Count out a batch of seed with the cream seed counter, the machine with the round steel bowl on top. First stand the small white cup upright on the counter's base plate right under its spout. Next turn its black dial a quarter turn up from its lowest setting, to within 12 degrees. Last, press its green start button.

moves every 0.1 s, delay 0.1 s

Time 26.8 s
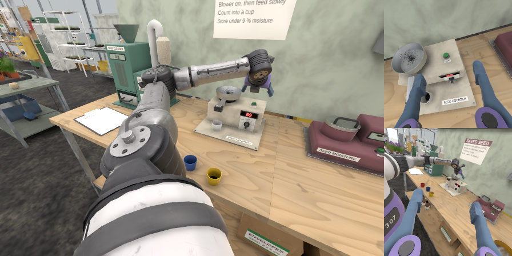C533 R582529236470512595595499530100e582596156 L571561416537564567588500452100e472540372

hold
hold
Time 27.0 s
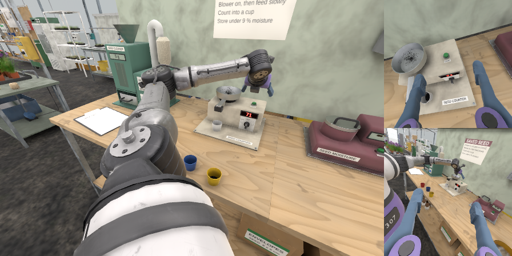C533 R582529236470512595595499530100e582596156 L571561416537564567588500452100e472540372

hold
hold
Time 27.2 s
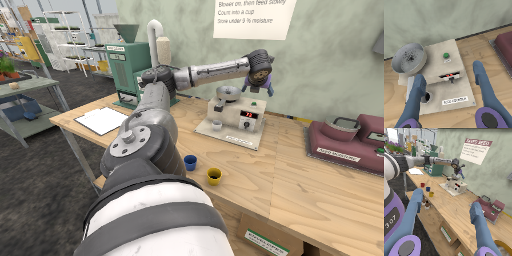C533 R582529236470512595595499530100e582596156 L571561416537564567588500452100e472540372

hold
hold
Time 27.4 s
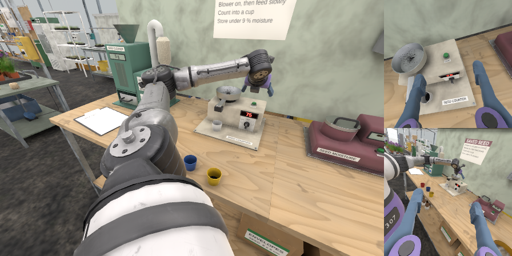C533 R582529236470512595595499530100e582596156 L571561416537564567588500452100e472540372

hold
hold
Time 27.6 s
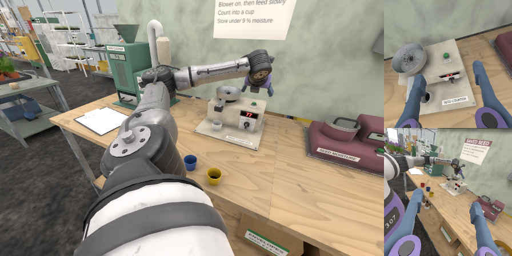C533 R582529236470512595595499530100e582596156 L571561416537564567588500452100e472540372

hold
hold
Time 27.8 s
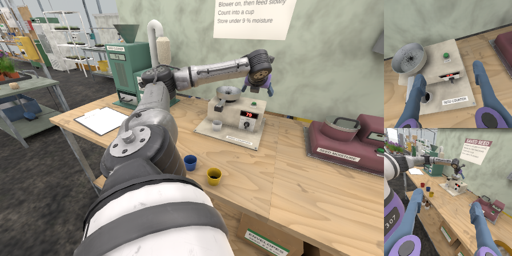C533 R582529236470512595595499530100e582596156 L571561416537564567588500452100e472540372

hold
hold
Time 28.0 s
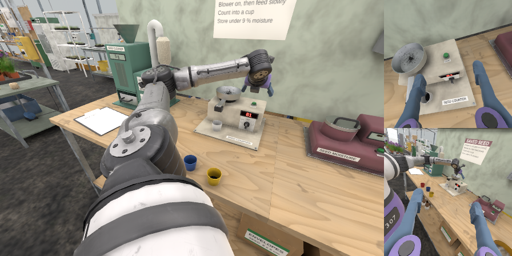C533 R582529236470512595595499530100e582596156 L571561416537564567588500452100e472540372

hold
hold
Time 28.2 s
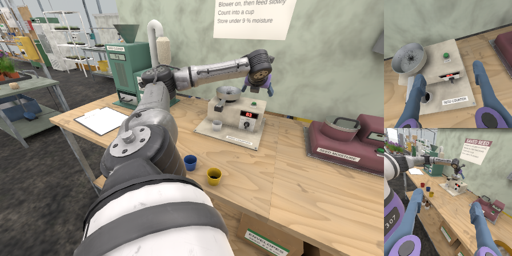C533 R582529236470512595595499530100e582596156 L571561416537564567588500452100e472540372

hold
hold
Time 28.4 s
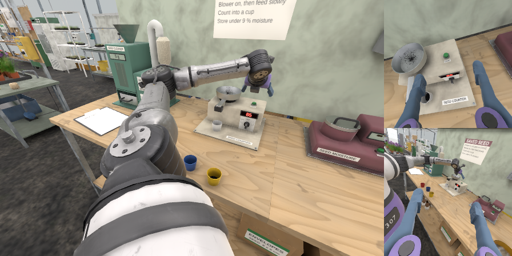C533 R582529236470512595595499530100e582596156 L571561416537564567588500452100e472540372

hold
hold
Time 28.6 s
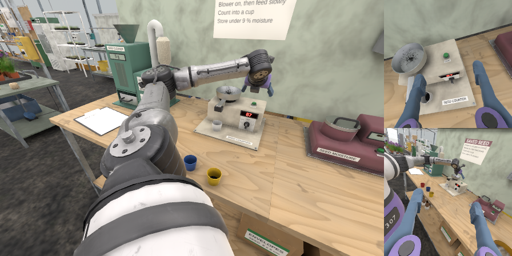C533 R582529236470512595595499530100e582596156 L571561416537564567588500452100e472540372

hold
hold
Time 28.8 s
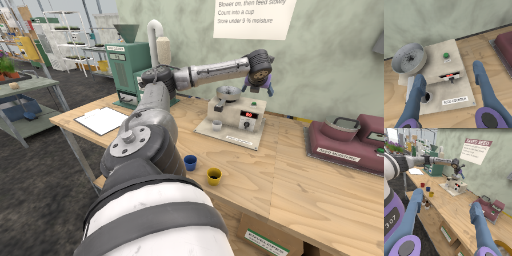C533 R582529236470512595595499530100e582596156 L571561416537564567588500452100e472540372

hold
hold
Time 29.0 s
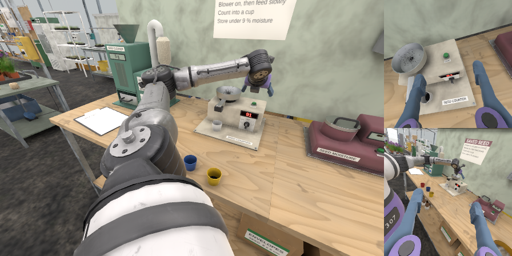C533 R582529236470512595595499530100e582596156 L571561416537564567588500452100e472540372

hold
hold
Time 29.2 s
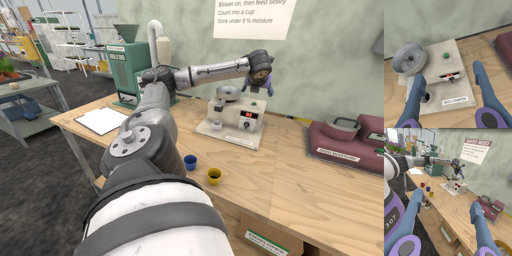C533 R582529236470512595595499530100e582596156 L571561416537564567588500452100e472540372

hold
hold
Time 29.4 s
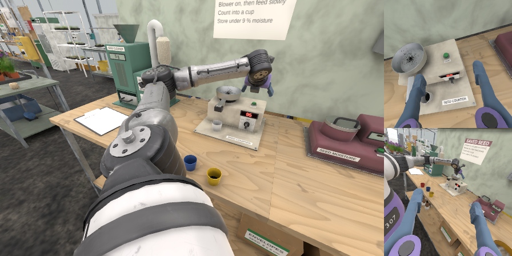C533 R582529236470512595595499530100e582596156 L571561416537564567588500452100e472540372

hold
hold
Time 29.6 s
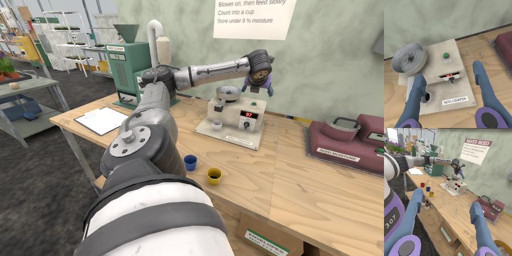C533 R582529236470512595595499530100e582596156 L571561416537564567588500452100e472540372

hold
hold
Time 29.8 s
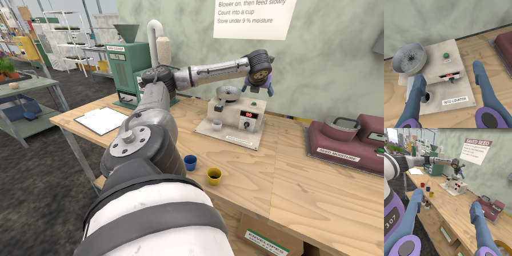C533 R582529236470512595595499530100e582596156 L571561416537564567588500452100e472540372

hold
hold
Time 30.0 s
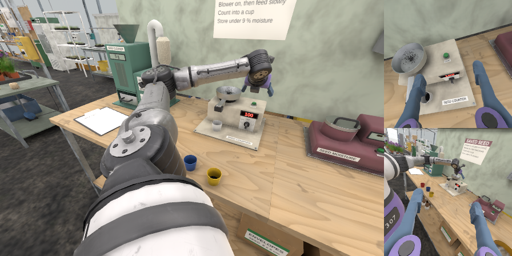C533 R582529236470512595595499530100e582596156 L571561416537564567588500452100e472540372

hold
hold
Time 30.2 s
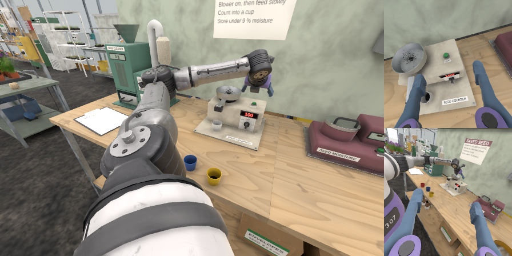C533 R582529236470512595595499530100e582596156 L571561416537564567588500452100e472540372

hold
hold
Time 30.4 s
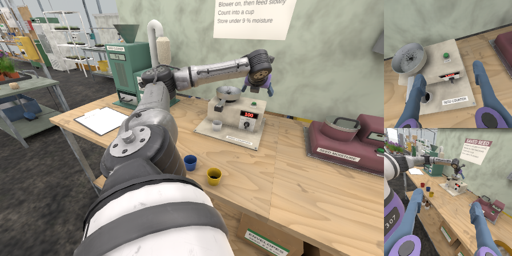C533 R582529236470512595595499530100e582596156 L571561416537564567588500452100e472540372

hold
hold
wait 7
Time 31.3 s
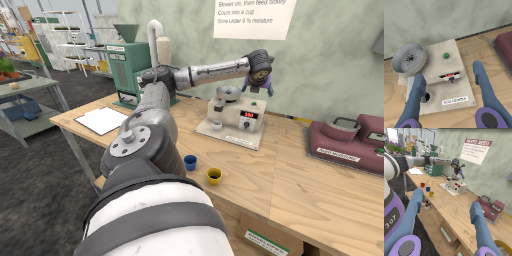C533 R582529236470512595595499530100e582596156 L571561416537564567588500452100e472540372

hold
hold
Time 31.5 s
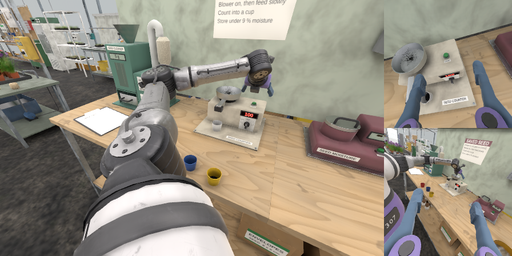C533 R582529236470512595595499530100e582596156 L571561416537564567588500452100e472540372

hold
hold
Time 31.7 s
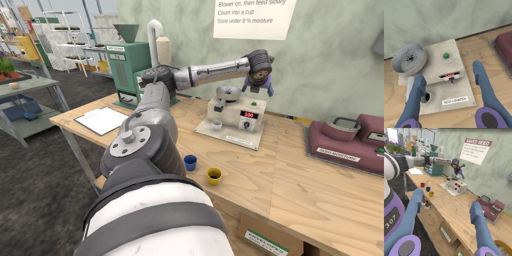C533 R582529236470512595595499530100e582596156 L571561416537564567588500452100e472540372

done
